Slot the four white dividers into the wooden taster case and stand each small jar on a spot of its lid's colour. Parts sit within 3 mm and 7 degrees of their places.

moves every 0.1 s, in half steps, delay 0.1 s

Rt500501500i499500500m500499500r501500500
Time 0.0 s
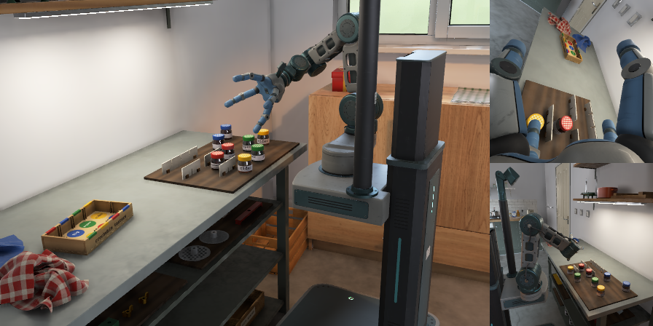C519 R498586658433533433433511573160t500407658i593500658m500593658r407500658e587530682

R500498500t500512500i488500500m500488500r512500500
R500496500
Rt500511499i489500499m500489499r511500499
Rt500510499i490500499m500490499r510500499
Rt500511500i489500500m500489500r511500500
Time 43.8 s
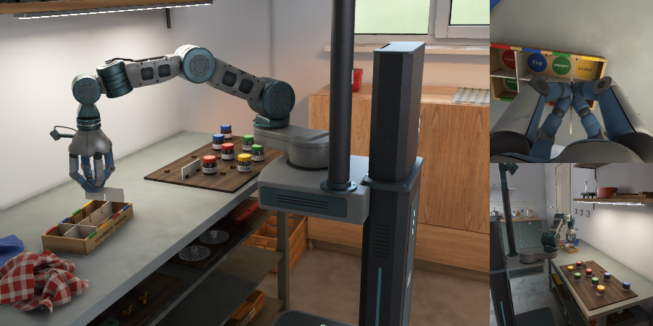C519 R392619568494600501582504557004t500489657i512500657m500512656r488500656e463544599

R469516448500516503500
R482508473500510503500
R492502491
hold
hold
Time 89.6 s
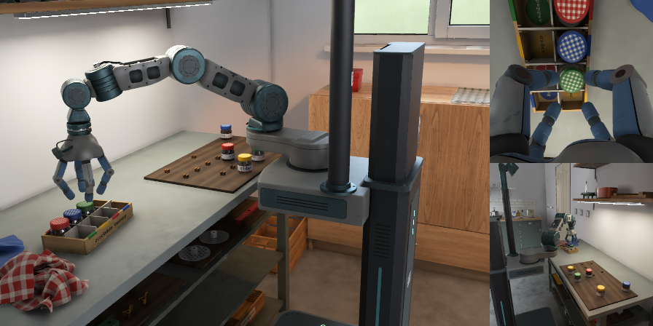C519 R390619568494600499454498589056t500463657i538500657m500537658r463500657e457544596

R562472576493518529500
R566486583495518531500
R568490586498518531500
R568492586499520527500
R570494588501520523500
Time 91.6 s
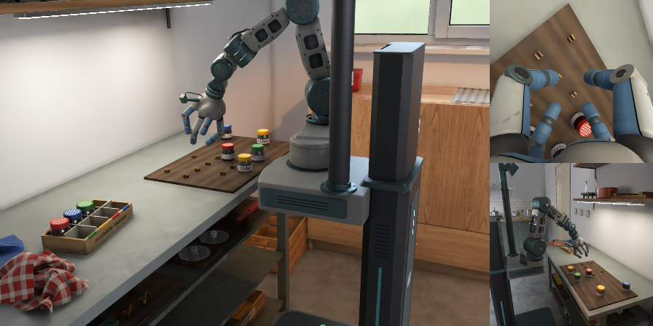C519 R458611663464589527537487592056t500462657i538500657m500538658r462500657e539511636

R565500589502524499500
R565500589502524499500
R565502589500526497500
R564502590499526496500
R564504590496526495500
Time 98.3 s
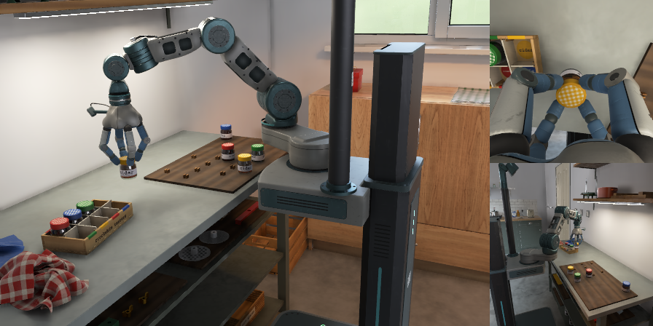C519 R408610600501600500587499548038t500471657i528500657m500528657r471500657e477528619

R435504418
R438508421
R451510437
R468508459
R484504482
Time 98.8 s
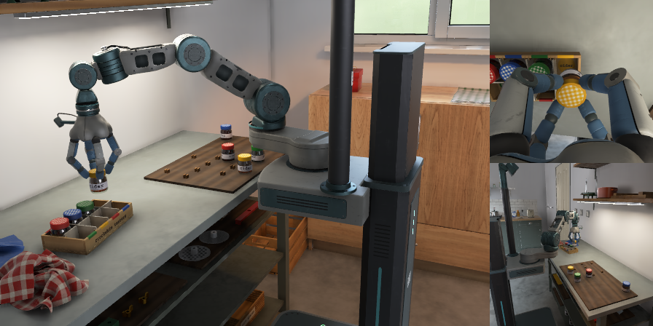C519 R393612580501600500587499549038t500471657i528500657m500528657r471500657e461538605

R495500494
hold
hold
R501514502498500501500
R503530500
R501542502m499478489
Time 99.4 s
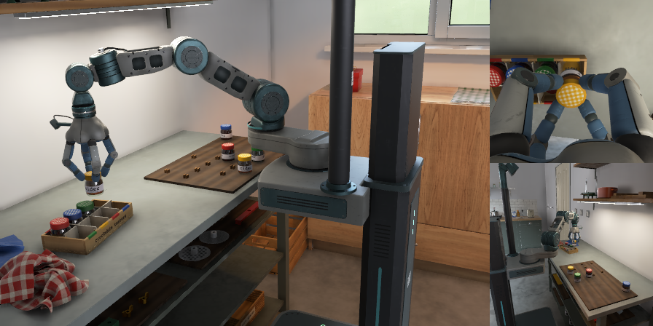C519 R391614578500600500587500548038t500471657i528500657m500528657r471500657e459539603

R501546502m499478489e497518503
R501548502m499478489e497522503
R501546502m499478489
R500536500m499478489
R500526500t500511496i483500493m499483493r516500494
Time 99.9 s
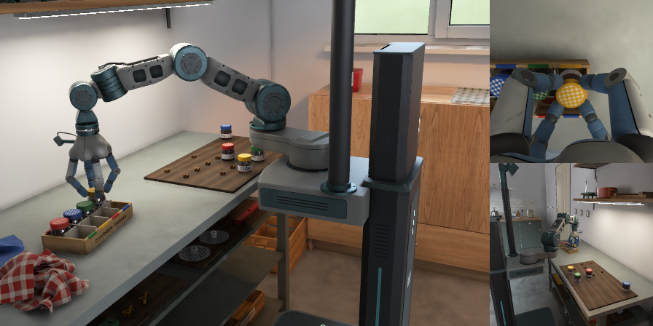C519 R392626579500600500587500548038t500471657i528500657m500528657r471500657e458544603

R500512500t500504499i494500498m500494498r505500498
R500504500t500499500i501500500m500501500r499500500
Rt500497500i503500500m500503500r497500500
Rt500495500i504500500m500504500r496500500
hold
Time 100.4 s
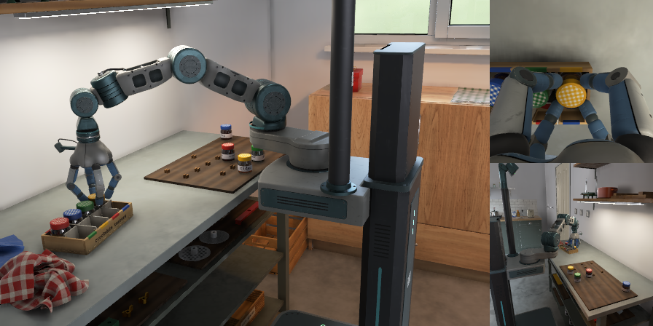C519 R392629579500600500587500548043t500468657i531500657m500531657r469500657e457545603

Rt500498500i503500500m500504500
Rt500499500i503500500r498500500
Rm500503500r498500500
Rt500499500
Ri501500500
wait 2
R500478500
R504454502501498502500t500498500i502500500m500502500r497500500
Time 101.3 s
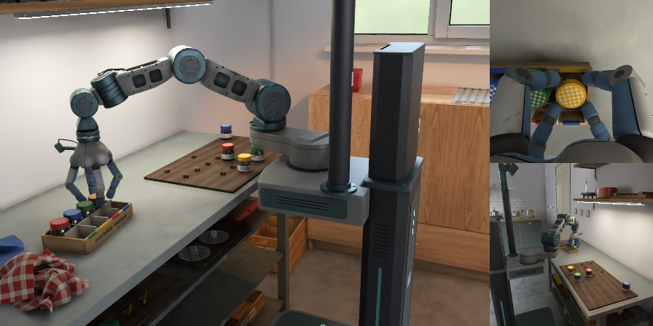C519 R392630579500600500587500548053t500464657i536500657m500536657r465500657e457545603

R519434516504492507500
R534428531508488512500
R552446545510482518500
R563474552511476522500
R567488556511474525500
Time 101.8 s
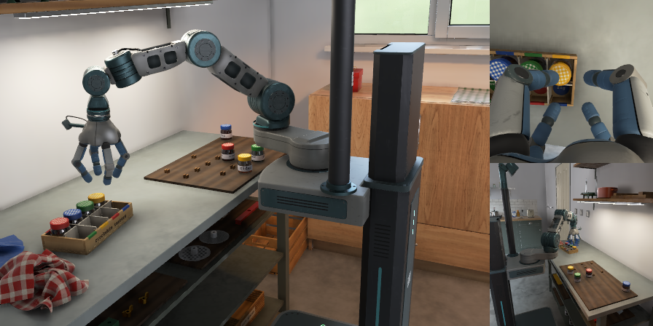C519 R398615584491600504583506556056t500462657i538500657m500538657r462500657e470533607

R566490559511474525500
R569492559510474523500
R573492564507472520500
R577492568505470515500
R581496573502468509500
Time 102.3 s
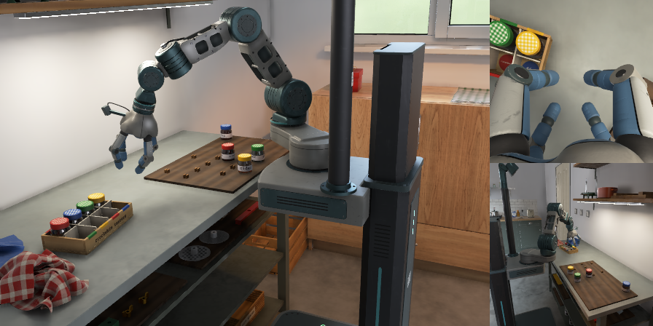C519 R415612601467594507563517576056t500462657i538500657m500538657r462500657e498520620

R581498573503468500500
R581498576503470495500
R579498574502470487500
R578498576504470483500
R576500574506472479500
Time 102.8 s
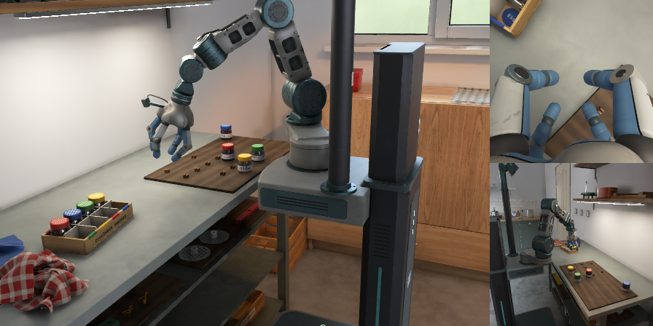C519 R437611621465594499539515591056t500462657i538500657m500538657r462500657e520513633

R578500573507472478500
R579500574509470479500
R579500574510470481500
R578502576510472481500
R576504574510472484500
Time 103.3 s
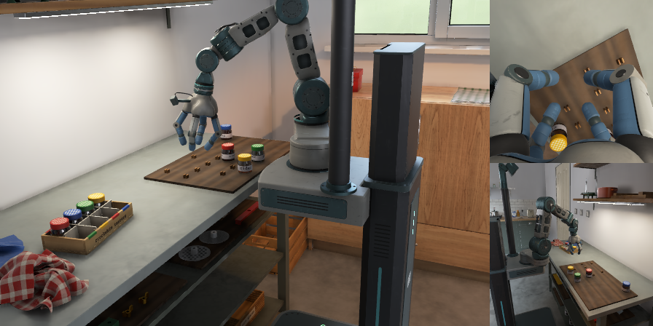C519 R458611641481598499513504599056t500462657i538500657m500538657r462500657e533511638

R579508574508470485500
R578508573507470486500
R578512573505470490500
R578516573503470492500
R580518571501470492500
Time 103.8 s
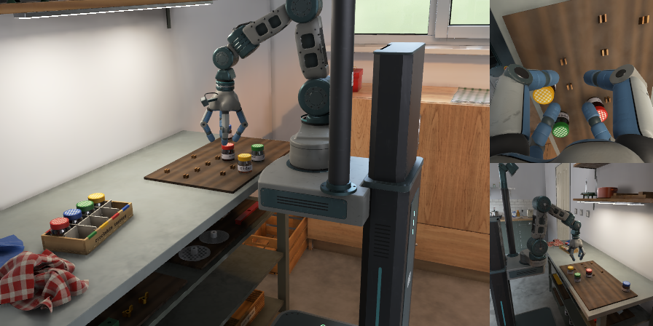C519 R479613661493600502486497599056t500462657i538500657m500538657r462500657e542510640

R577520571499468493500
R575520570499470493500e520508517
R573520567500472494500e520512520
R557516551499478496500
R536510535500484497500
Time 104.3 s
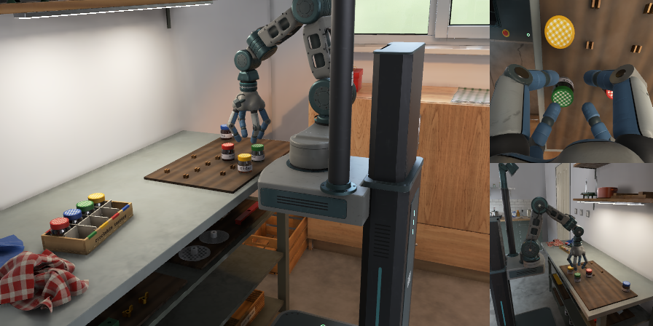C519 R500618680498600500459499591056t500462657i538500657m500538657r462500657e548512644

R516504518
hold
R501500502500500500500
hold
R500500500
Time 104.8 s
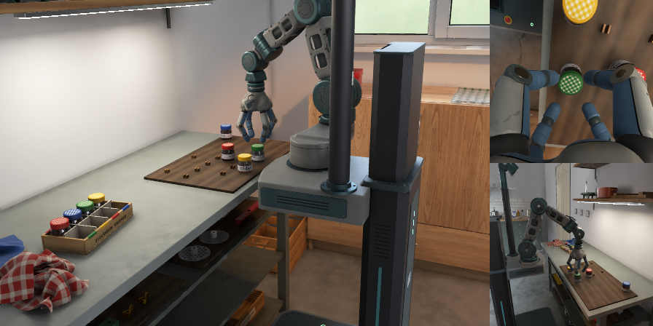C519 R505620685500600500453500588056t500462657i538500657m500538657r462500657e549512646

R499502498
R500518497502500499500
R502536499t500505500i494500500m500494500r505500500
R502540499t500511500i489500500m500489500r511500500
R500536500r511500500
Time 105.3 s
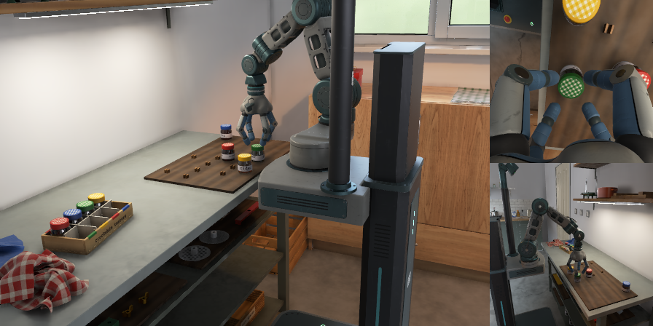C519 R505624685500600500452500588055t500463657i537500657m500537657r462500657e547513647

R500520500500500500500t500503499i494500498m500494498r505500498
Rt500507497i487500495m500488495r511500496
R500504500t500513494i480500490m500479490r519500491
Rt500514494i479500490m500479490r521500491
hold
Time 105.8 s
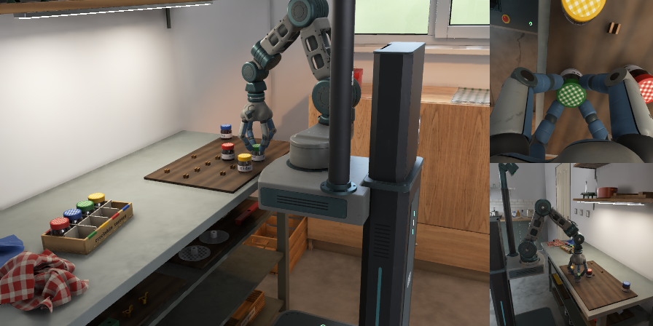C519 R505628684500600500453500588038t500471656i528500657m500529656r471500656e545514649

hold
R499478498
R496454495
R486430480
R473420465
R456434443
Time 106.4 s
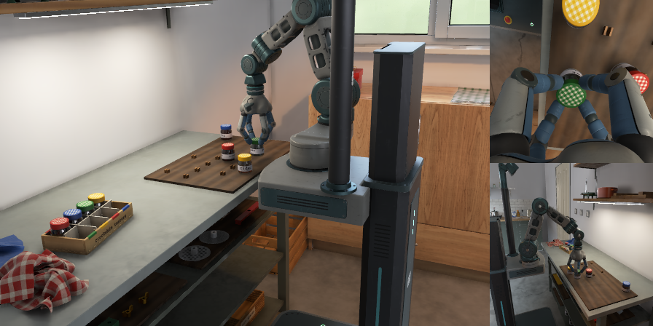C519 R504620683500600501453500588038t500471656i528500656m500529656r471500656e549512645

R443458425
R434480414
R432494414
R433500412
R435500411
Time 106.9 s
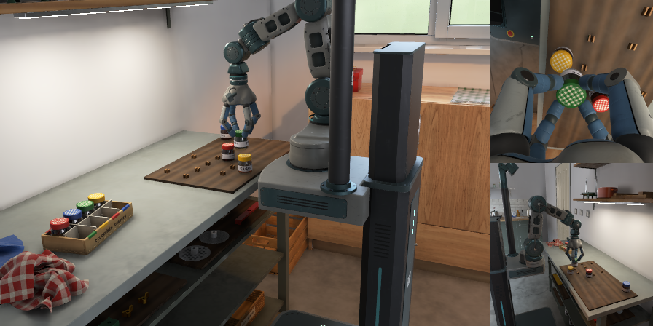C519 R489610663500600501453499588038t500471656i528500656m500529656r471500656e548510639

R435500411
R433500412
R433500412
R433498412498498501500e441512487
R433498412
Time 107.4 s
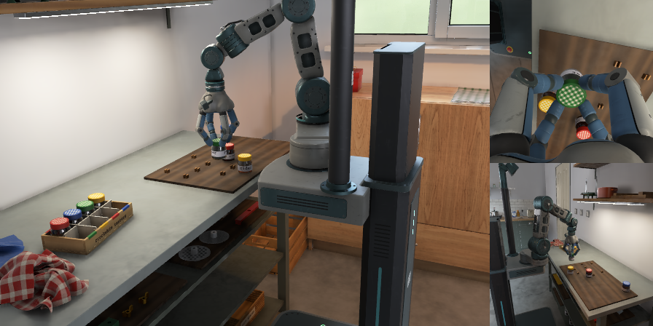C519 R472610639501600501453500588038t500471656i528500656m500529656r471500656e535510638

R436500413
R433500412
R430500412
R433498412
R434500414
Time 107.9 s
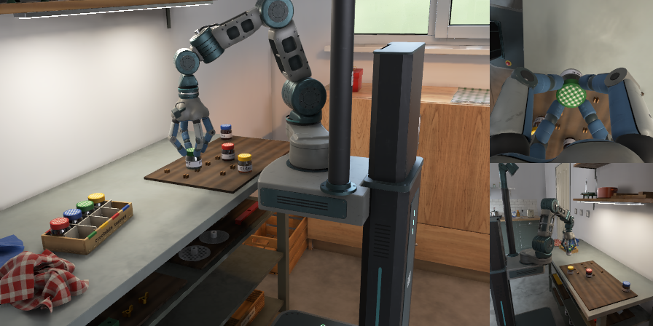C519 R454610615501600500452500588038t500471656i528500656m500529656r471500656e517514631

R434500414
R433500412
R433500412
R433500412e433534449
R433498412
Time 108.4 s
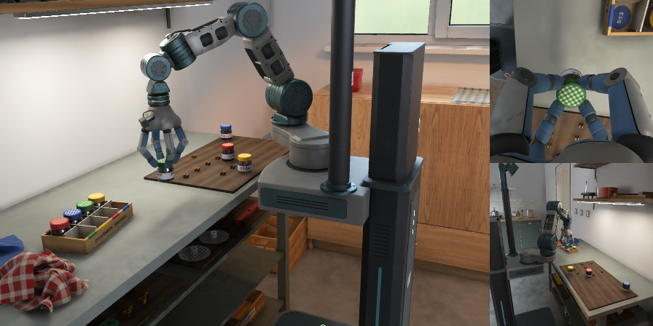C519 R436610592501600500452500588038t500471656i528500656m500529656r471500656e497519620

R436498413
R433500412
R433500412
R433500412
R433500412
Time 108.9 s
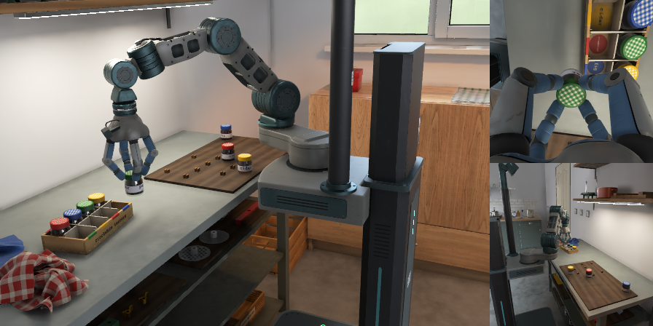C519 R419610568501600500452500588038t500471656i528500656m500529656r471500656e478528604

R435500411498498501500
R436500413
R436504416
R440510420e443556425
R453512435
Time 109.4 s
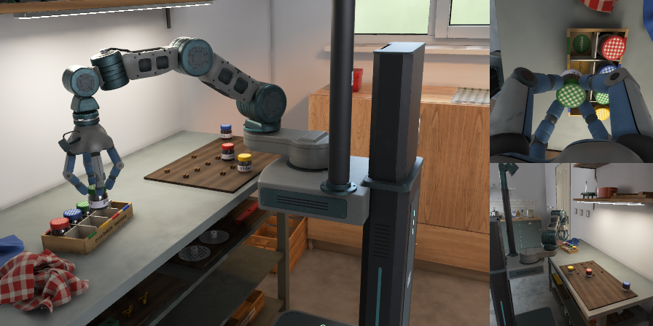C519 R401610544501600500451501587038t500471656i528500656m500529656r471500656e460539584

R468508456
R483502480
hold
hold
hold
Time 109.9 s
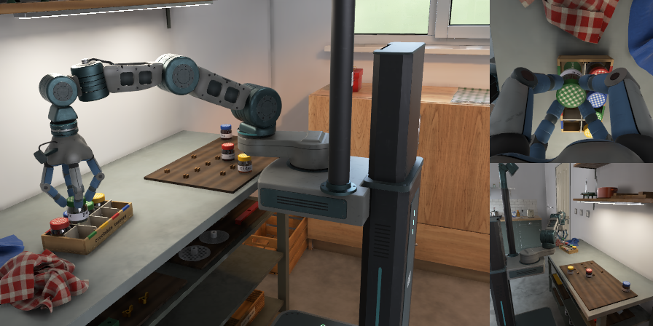C519 R394613534501600500451500587038t500471656i528500656m500529656r471500656e454547574

R500514500501500502500
R500530503
R500542503
R500544503
R500548500
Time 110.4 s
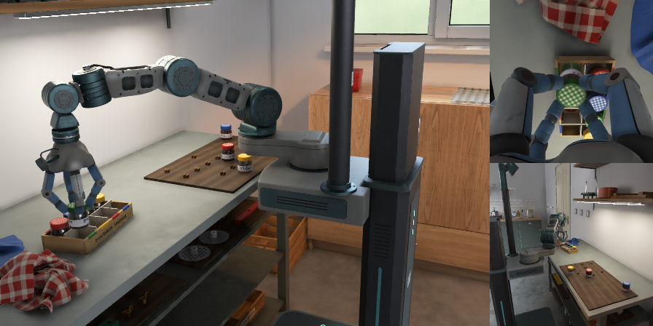C519 R394618534500600500451500587038t500471656i528500656m500529656r471500656e454549574

R500546500
R501538502
R500526500t500509497i485499494m500484494r515499494
R500512500t500503499i495500498m500495498r505500498
Rt500499500i501500500m500501500r499500500
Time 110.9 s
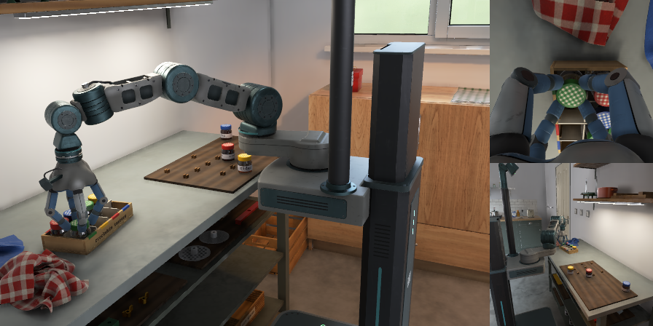C519 R393629535500600500451500587038t500471656i528500656m500529656r471500656e453552574

Rt500497500i503500500m500503500r497500500
Rt500496500i503500500m500503500r496500500
hold
Ri503500500m500502500
Rt500498500i503500500m500502500r498500500
Rt500498501m500503501r498500501
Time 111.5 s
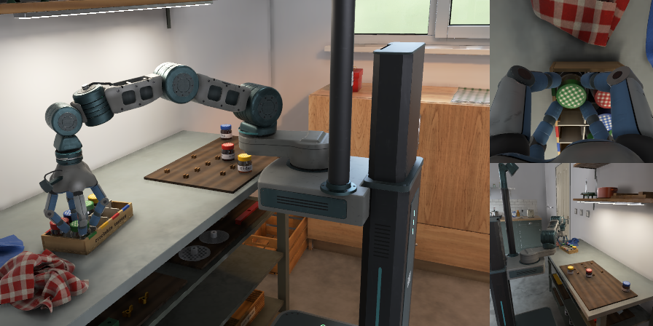C519 R394630535500600500451500587047t500467656i533500657m500533657r466500656e453552574

Ri502500501
hold
Rt500499500
Ri501500500m500501500
R500496500
R500480500
R503458503t500498500i502500500m500502500r498500500
R516436518498500507500
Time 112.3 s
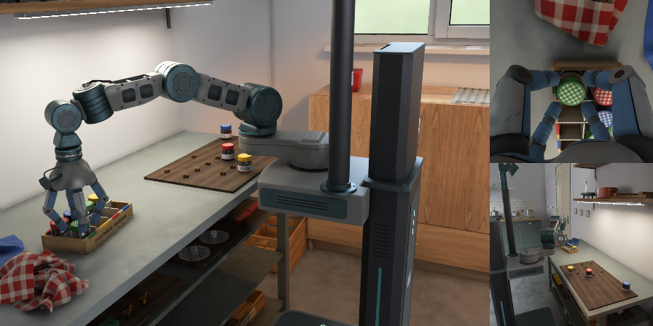C519 R394627535500600500451500587053t500464657i536500658m500536658r464500657e453552574

R532428538497500515500e558442553
R552444561494500524500e587430581
R566470575493500529500e613426595
R573484582492500531500
R575486581493498529500
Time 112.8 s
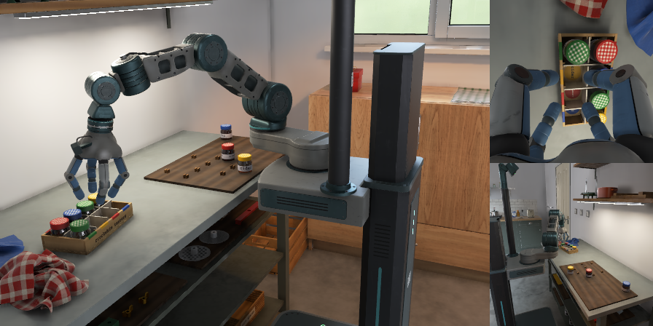C519 R405614548480598496452494588057t500462657i538500658m500538658r462500657e471536590

R573492582495498522500
R572496581497500515500
R570496582498500510500
R570496582
R570498582502502496500
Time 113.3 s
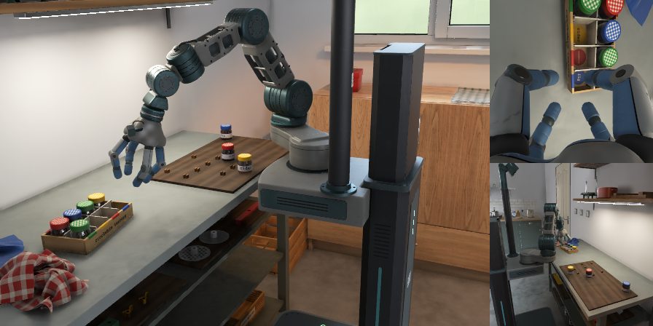C519 R423611571463593491453489587057t500462657i538500658m500538658r462500657e499522611

R567498582504504489500
R567500582504504483500
R567500582503504479500
R566500583503506479500
R565500582505506478500
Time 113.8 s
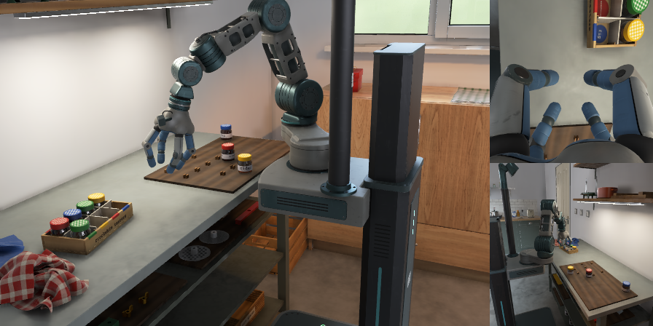C519 R441611593473596494455493589057t500462657i538500658m500538658r462500657e515515624

R565500582505504478500
R565500582505502478500
R566502583503504479500
R567504582503504482500
R567506582503502485500
